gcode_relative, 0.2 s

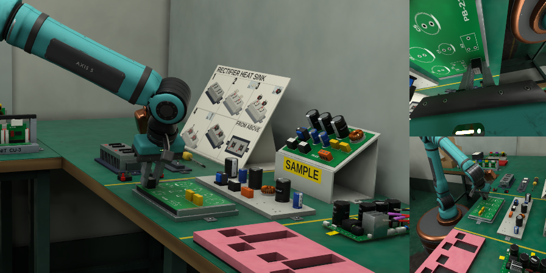R 476 -277 43, 15 41 -90, -94 34 0, 19. Camera -610 -1416 442, 73 66 -18, 67 -74 4

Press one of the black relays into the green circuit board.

G91 G1 X0.0 Y0.0 Z0.0 A-0.5 B-0.1 C0.0 S28.5
